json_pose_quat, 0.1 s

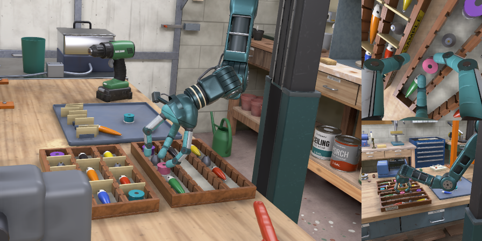R 379 423 55, 38 9 -92, -90 -19 -39, 50, tips 0 -33 152, 29 17 152, -28 16 152. Base. Camera 538 1486 490, -18 -94 -30, -98 16 8
{"arm": {"position": [0.379, 0.423, 0.055], "rotation": [0.158, -0.760, 0.618, -0.125], "gripper": 0.050, "thumb": [0.000, -0.033, 0.152], "index": [0.029, 0.017, 0.152], "middle": [-0.028, 0.016, 0.152]}, "base": [0.000, 0.000, 0.000]}

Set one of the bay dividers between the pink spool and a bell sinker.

{"arm": {"position": [0.385, 0.417, 0.069], "rotation": [0.177, -0.721, 0.660, -0.115], "gripper": 0.047, "thumb": [0.000, -0.030, 0.152], "index": [0.027, 0.016, 0.152], "middle": [-0.026, 0.015, 0.152]}}
